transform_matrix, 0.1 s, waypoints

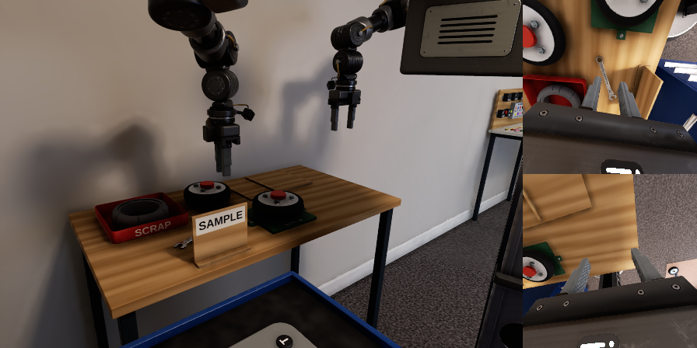R 440 -299 1066, 0 0 -100, -26 -96 0, 70. L 531 188 1006, 0 0 -100, -92 40 0, 30. Base. Camera -46 770 1255, 59 -75 -30, -79 -62 1
right matrix: 0.965 -0.263 0.000 0.440 -0.263 -0.965 0.000 -0.299 0.000 0.000 -1.000 1.066; gripper: 0.070
left matrix: -0.397 -0.918 -0.004 0.531 -0.918 0.397 -0.005 0.188 0.006 0.002 -1.000 1.006; gripper: 0.030
base: 0.000 0.000 0.000

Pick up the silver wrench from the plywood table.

right matrix: 0.964 -0.266 0.008 0.440 -0.266 -0.964 -0.003 -0.299 0.009 0.001 -1.000 1.066
left matrix: 0.018 -1.000 0.000 0.546 -1.000 -0.018 -0.002 0.251 0.002 0.000 -1.000 0.996
base: 0.000 0.000 -0.001
